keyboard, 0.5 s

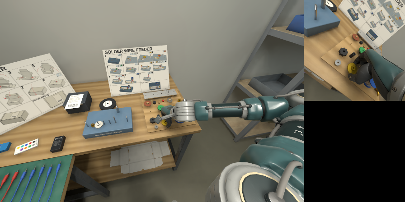R 74 528 381, 0 100 1, -34 -1 94, 20, tips 15 22 124, 15 70 125, 7 44 69, -10 40 61, -21 40 56. Base. Head -31 44. Camera 550, 0 70 72, 100 0 0

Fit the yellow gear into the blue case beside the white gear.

> a42 r49 s4 x15 middle 0 0 -5 ring 0 1 -3 little -1 1 -4
